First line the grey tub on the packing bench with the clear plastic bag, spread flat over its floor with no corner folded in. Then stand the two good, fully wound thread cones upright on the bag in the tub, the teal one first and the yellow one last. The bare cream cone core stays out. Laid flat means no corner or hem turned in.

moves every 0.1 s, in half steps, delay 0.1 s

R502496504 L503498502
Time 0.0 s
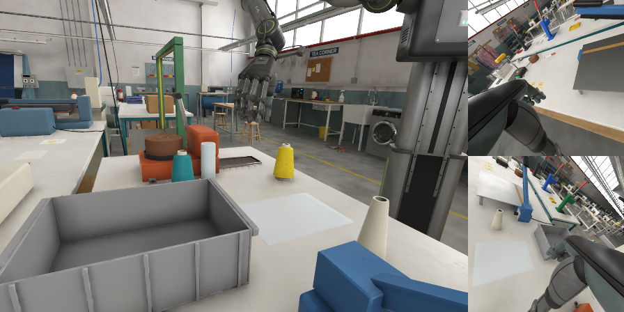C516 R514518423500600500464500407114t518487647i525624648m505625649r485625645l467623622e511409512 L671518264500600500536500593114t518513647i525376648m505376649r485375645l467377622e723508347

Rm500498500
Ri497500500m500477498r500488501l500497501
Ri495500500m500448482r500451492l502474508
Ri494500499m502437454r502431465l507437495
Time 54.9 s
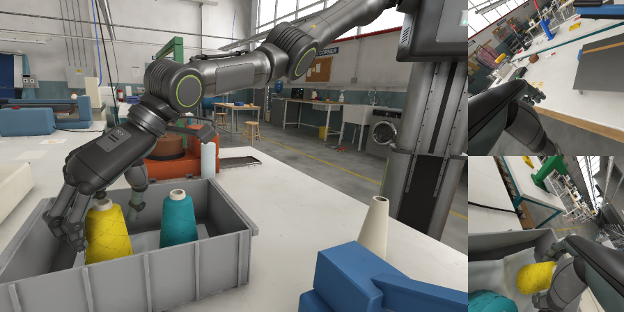C516 R446554337479597516441500419067t518514648i528598649m507598649r488548579l474547571e528479411 L671518264500600500536500593114t518513647i525376648m505376649r485375645l467377622e723508348

R505408504
R505390506
R516378512
R527380520
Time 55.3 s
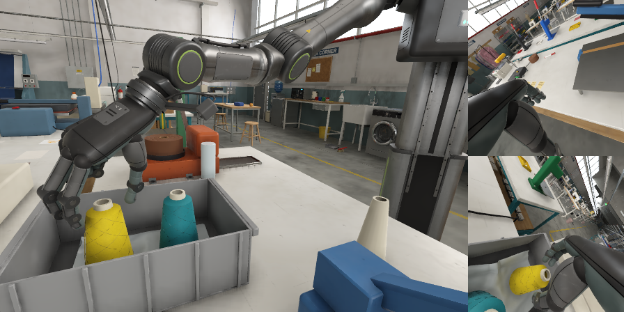C516 R446541337479596515441500419066t518514648i528598649m507598649r488548579l474547571e524481419 L671518264500600500536500593114t518513647i525376648m505376649r485375645l467377622e723508348

R546398535
R564418548
R577436558
R582448564
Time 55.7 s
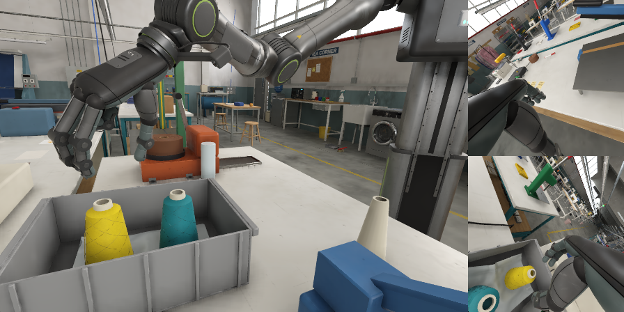C516 R452526341478596515441499419066t518514648i528598649m507598649r488548579l474547571e522483428 L671518264500600500536500593114t518513647i525376648m505376649r485375645l467377622e723508348

R576458559
R563468550
R542478531
R525488516
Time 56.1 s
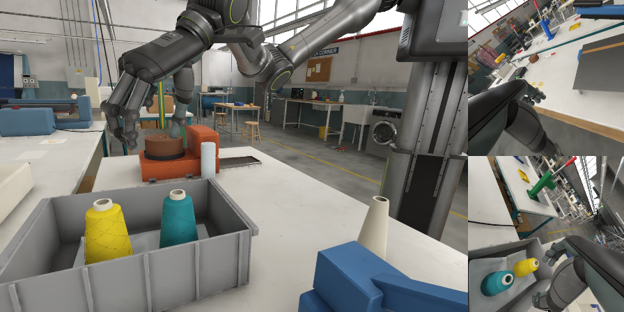C516 R464519350478596515441499419066t518514648i528598649m507598649r488548579l474547571e520487441 L671518264500600500536500593114t518513647i525376648m505376649r485375645l467377622e723508348

hold
hold
hold
hold
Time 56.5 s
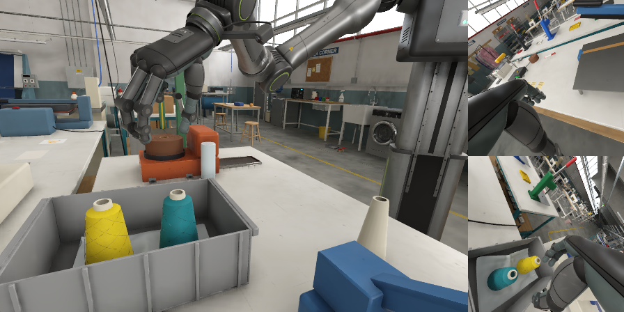C516 R466518352479597515441500419066t518514648i528598649m507598649r488548579l474547571e520488443 L671518264500600500536500593114t518513647i525376648m505376649r485375645l467377622e723508348

hold
hold
R500498500
hold
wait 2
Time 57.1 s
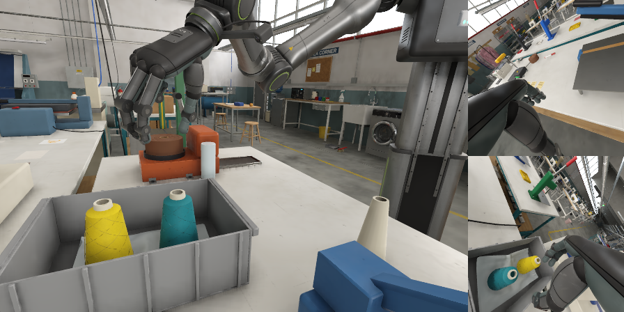C516 R466518352479597516441500419066t518514648i528598649m507598649r488548579l474547571e520487443 L671518264500600500536500593114t518513647i525376648m505376649r485375645l467377622e723508348

hold
hold
hold
hold
